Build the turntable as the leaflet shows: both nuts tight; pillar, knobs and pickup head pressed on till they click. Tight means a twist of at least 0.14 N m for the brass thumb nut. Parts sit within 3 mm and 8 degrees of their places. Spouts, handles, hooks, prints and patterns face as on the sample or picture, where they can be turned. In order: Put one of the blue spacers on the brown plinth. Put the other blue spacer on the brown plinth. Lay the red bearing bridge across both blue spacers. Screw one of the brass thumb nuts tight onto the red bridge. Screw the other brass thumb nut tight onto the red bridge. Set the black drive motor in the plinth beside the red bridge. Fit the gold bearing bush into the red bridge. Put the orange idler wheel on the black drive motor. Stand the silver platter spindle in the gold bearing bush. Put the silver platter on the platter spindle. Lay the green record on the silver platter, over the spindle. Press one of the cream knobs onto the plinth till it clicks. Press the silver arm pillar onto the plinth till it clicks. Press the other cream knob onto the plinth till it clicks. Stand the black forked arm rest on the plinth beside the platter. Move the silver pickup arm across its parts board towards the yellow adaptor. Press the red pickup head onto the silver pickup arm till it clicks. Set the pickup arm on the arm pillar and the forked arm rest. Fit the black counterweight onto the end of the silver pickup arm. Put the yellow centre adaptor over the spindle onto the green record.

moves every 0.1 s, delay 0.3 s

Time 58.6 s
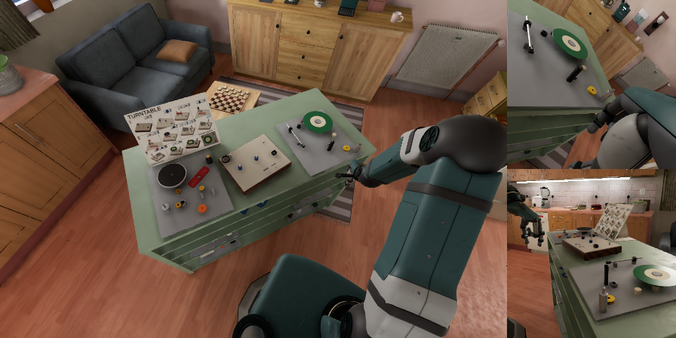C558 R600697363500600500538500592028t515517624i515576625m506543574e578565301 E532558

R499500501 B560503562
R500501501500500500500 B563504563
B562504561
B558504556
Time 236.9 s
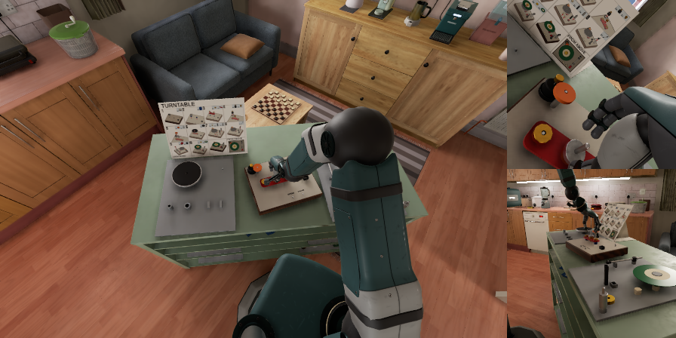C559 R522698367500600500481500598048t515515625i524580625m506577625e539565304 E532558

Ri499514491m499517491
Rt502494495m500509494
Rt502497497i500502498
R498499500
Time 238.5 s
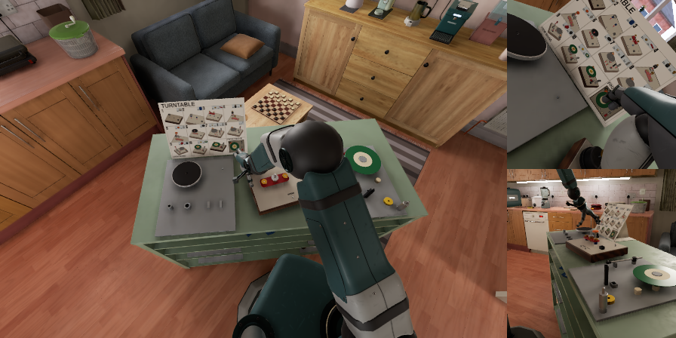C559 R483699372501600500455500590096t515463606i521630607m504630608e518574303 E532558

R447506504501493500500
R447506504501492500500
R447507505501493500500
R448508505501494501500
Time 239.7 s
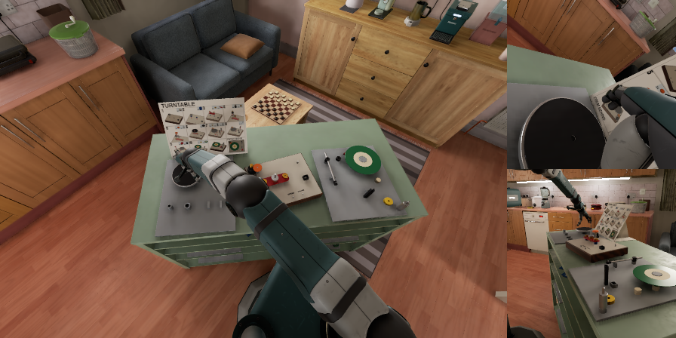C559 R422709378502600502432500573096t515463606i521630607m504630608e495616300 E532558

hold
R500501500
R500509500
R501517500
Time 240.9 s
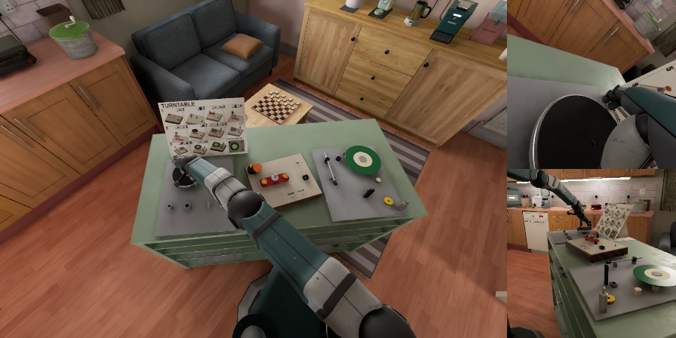C559 R420718379501600502431499572096t515463606i521630607m504630608e495628299 E532558

Rt500505505i500495505
Rm500495504
Rt500499498i500496503m500495504
Ri500495504m500496504
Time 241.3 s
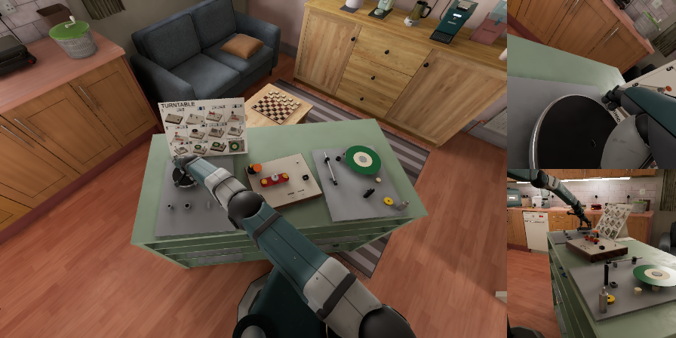C559 R420718379501600502431499572096t515466609i521626610m504627611e495628299 E532558

Ri500495504m500496504
Ri500496504m500495504
Ri500499500m500499500
Rt500505503i500496501m500498499
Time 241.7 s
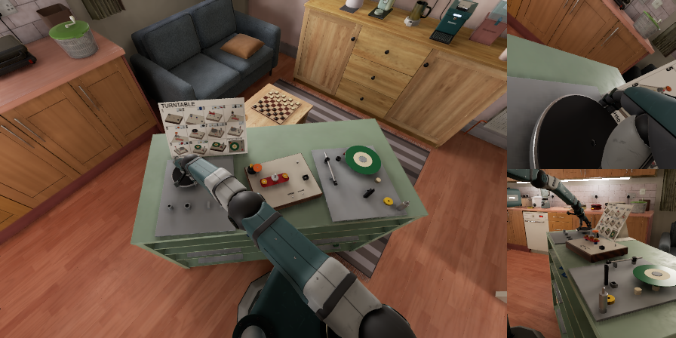C559 R420718379501600503431499572096t515465607i521622614m504622616e495628299 E532558

Rt500509507i500492503m500496500
Rt500512508i499490504m500494501
Rt500507505i499493503m500496501
Rm500496502
Rt500505503
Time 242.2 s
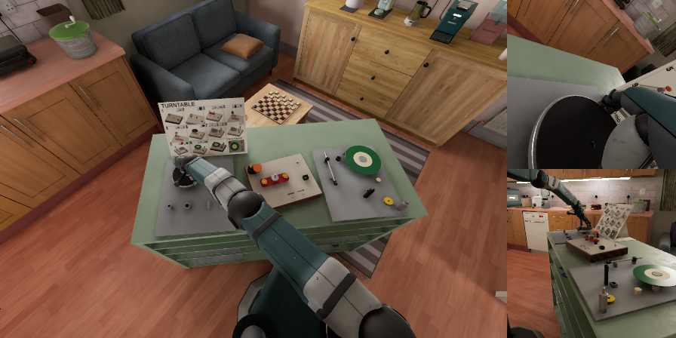C559 R420718379501600502431499572096t515467609i521619615m504620616e495628299 E532558

Rm500495502
R501500500
R501498500t500506504i500492504
R500496500t500507505i500491504m500494502
R500495500t500508505i500491504m500494502
Rt500508505i500490504m500493502
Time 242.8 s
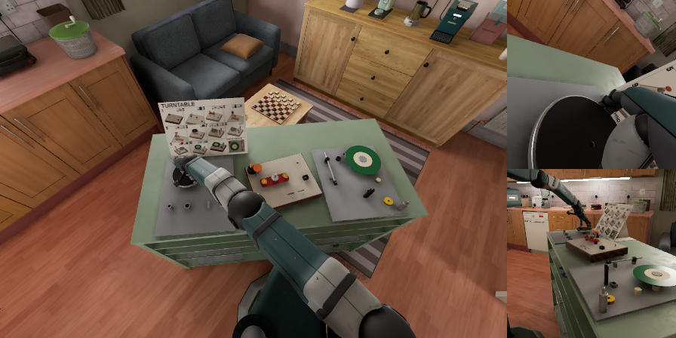C559 R420717379502600502431500572096t515468610i521619615m504620617e495628299 E532558

Ri500491504m500494502
Rt500510505
Rt500512506i499490505m500494503
R500500500500500500500t500512506i499490505m500494503
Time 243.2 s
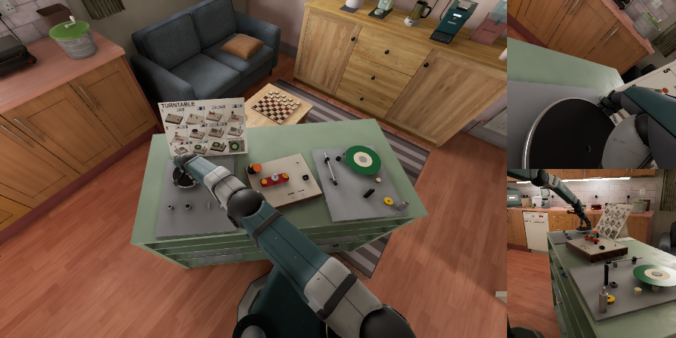C559 R420716379501600502431499572096t515472613i521615617m504616618e495626300 E532558

Rt500513506i499489505m500493504
Rt500514504i500488504m500492503
Rt500514504i500488504m500492503
Rt501514504i500488504
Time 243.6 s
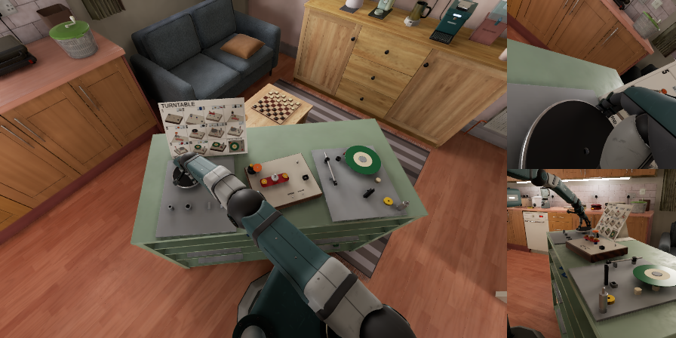C559 R420715379502600502431500572096t515478617i521612620m504613620e495626300 E532558

Rm500493502
Rt501512504i499489504m500493502
Rt500512503i499488504m500493502
Rt498510503i499490504m500494502
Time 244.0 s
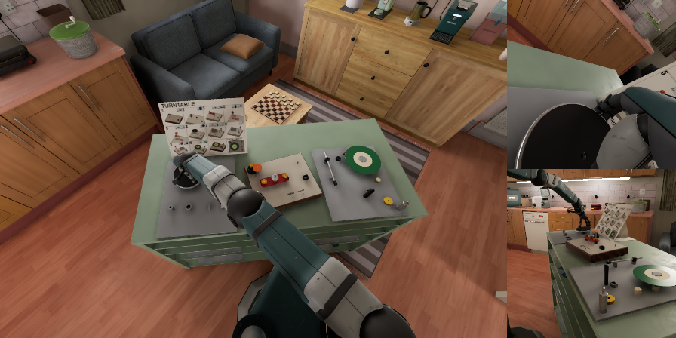C558 R419714379502600502431500572096t515485620i521607622m504608623e495626300 E532558

Rt503499500i500502499m500504497
Rt502484493i500516490m500517489
Rt502478487i500524483m500522485
Rt500479485m500516489
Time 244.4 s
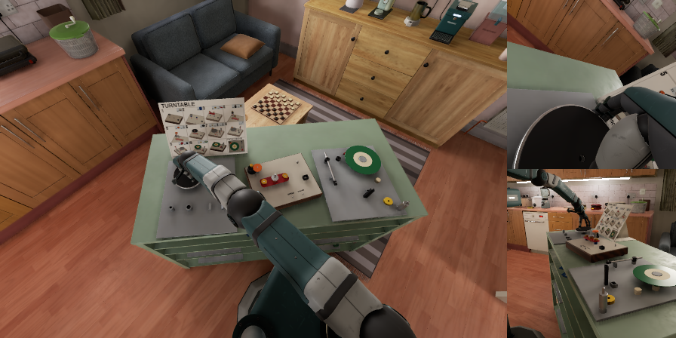C558 R419714379502600502431500572096t514488622i521606624m504606625e495626300 E532558

Rt498487486m500510493
Rt498494490
Rt500499498
Rt501500501m500501499
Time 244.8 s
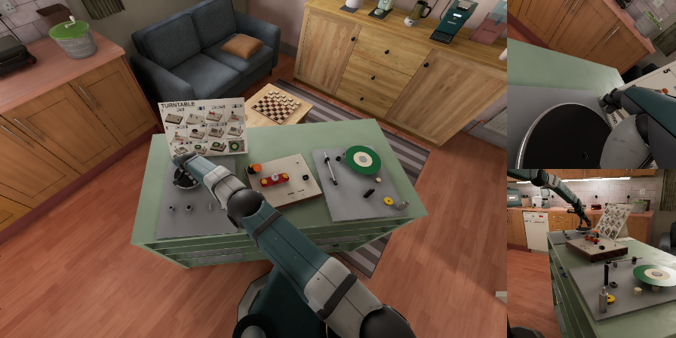C559 R420716379502600502431500572096t516465609i521628609m504627611e495626300 E532558

Rt502500501
hold
hold
R501506499
R501511499
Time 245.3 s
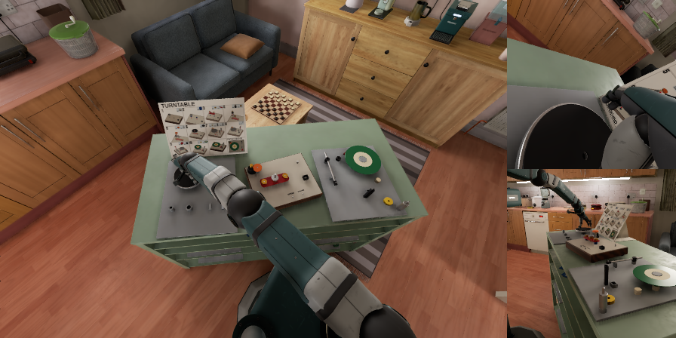C559 R420715379501600502431499572096t515464606i521630607m504630608e495626300 E532558

R501508499501500501500
hold
R500501500
R500501500500500500500
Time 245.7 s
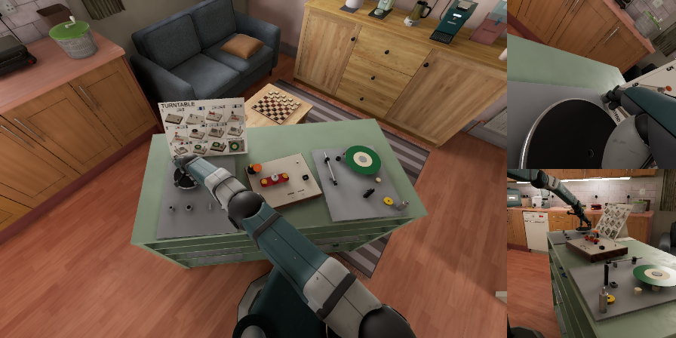C559 R420718379501600503431499572096t515463606i521630607m504630608e495628299 E532558

hold
hold
R499500501
R498500501
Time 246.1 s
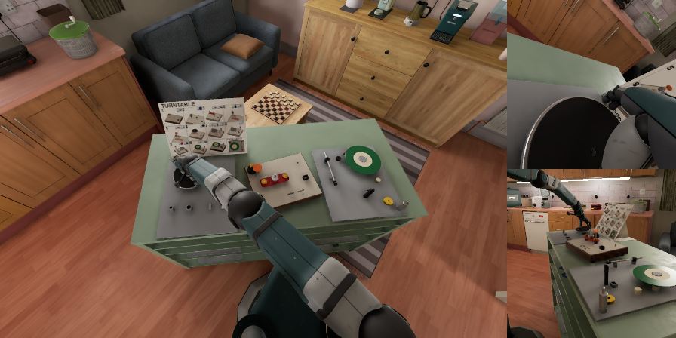C559 R420718379501600502431499572096t515463606i521630607m504630608e495628299 E532558

hold
hold
Rt501501501
hold
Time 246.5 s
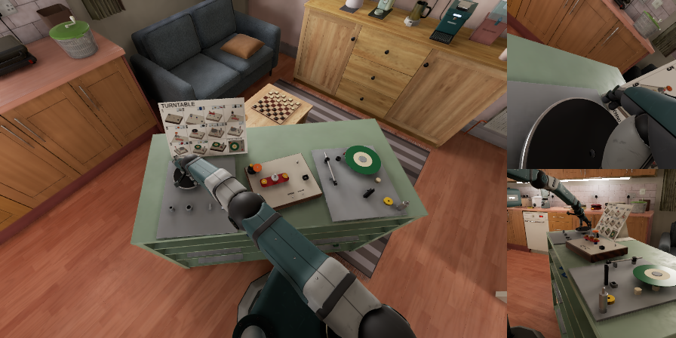C559 R420718379501600502431499572096t515463606i521630607m504630608e495629299 E532558

Rt501505505i500495504m500495504
Rt500505505
Rt500505505i500495504m500495504
Ri500496504m500495504
Rt500505504i500496503m500496504
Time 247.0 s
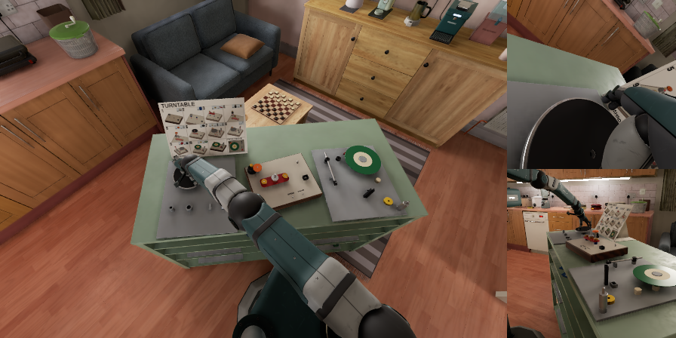C558 R420718379501600502431499572096t515464607i521627609m504628610e495629299 E532558

Rt500505504i500496504m500496504
Rt500501500i500495504m500495504
Ri500495504m500495504
Rt500500499i500494504m500494503
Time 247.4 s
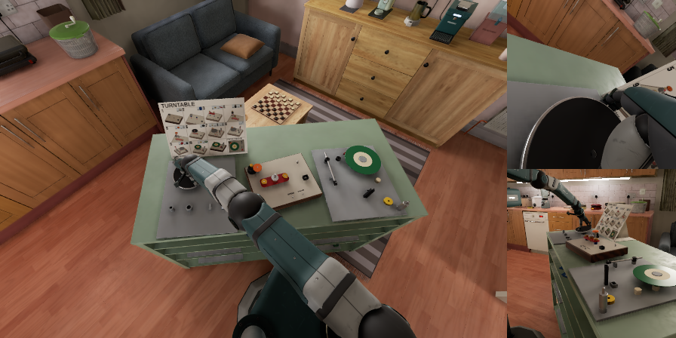C558 R420718379501600502431499572096t515465609i521622613m504622615e495629299 E532558

Ri500494504m500494503
Ri500494504m500495504
Ri500494503m500496503
Ri500499500m500495503
